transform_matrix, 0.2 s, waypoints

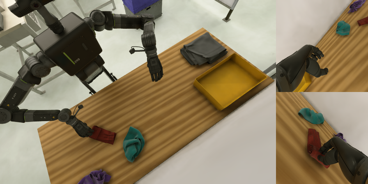R 343 -319 854, 14 0 -99, 99 4 14, 5, tips 16 34 125, 22 55 127, 4 54 125, -13 48 122, -27 49 109. L 463 227 1069, 0 0 -100, -85 53 0, 45, tips 15 -17 125, 21 -77 125, 4 -77 125, -13 -76 121, -27 -79 109. Base. Camera 767 -74 1786, -37 20 -91, 70 70 -14
right matrix: -0.040 0.990 0.136 0.343 0.999 0.041 -0.004 -0.319 -0.010 0.136 -0.991 0.854; gripper: 0.005; thumb: 0.016 0.034 0.125; index: 0.022 0.055 0.127; middle: 0.004 0.054 0.125; ring: -0.013 0.048 0.122; little: -0.027 0.049 0.109
left matrix: -0.530 -0.848 0.003 0.463 -0.848 0.530 0.002 0.227 -0.003 -0.001 -1.000 1.069; gripper: 0.045; thumb: 0.015 -0.017 0.125; index: 0.021 -0.077 0.125; middle: 0.004 -0.077 0.125; ring: -0.013 -0.076 0.121; little: -0.027 -0.079 0.109
base: 0.000 0.000 0.000

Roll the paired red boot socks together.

right matrix: -0.112 0.994 0.007 0.351 0.994 0.112 -0.017 -0.317 -0.017 0.005 -1.000 0.860; gripper: 0.000; thumb: 0.016 0.048 0.120; index: 0.020 0.045 0.123; middle: 0.005 0.051 0.124; ring: -0.013 0.047 0.122; little: -0.027 0.050 0.109
left matrix: -0.531 -0.848 0.003 0.463 -0.848 0.531 0.001 0.227 -0.002 -0.002 -1.000 1.069; gripper: 0.044; thumb: 0.015 -0.016 0.124; index: 0.021 -0.076 0.125; middle: 0.005 -0.077 0.125; ring: -0.013 -0.077 0.122; little: -0.028 -0.079 0.110
